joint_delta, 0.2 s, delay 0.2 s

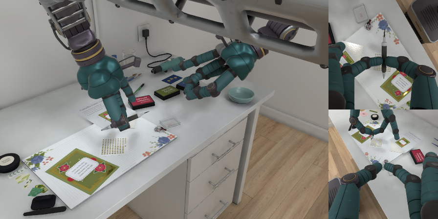R joints 41 50 12 107 68 32 -67, 717 -229 925, 47 67 -57, 82 -57 0, 4, tips 0 -18 231, 37 135 229, 0 14 234, -37 142 224. L joints 10 76 29 60 -36 62 -12, 807 -7 868, -15 -29 -94, -83 56 -4, 5, tips 0 20 208, 37 -125 233, 0 -14 211, -37 -124 232. Torso joints 193. Camera 176 467 1391, 59 -61 -52, -72 -70 0

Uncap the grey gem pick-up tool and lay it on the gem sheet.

R430468369434375540652496t500519491i500507495m500470485r500501499 L491476470555463427539495t500492495i500500500m500512494r500500500 T502
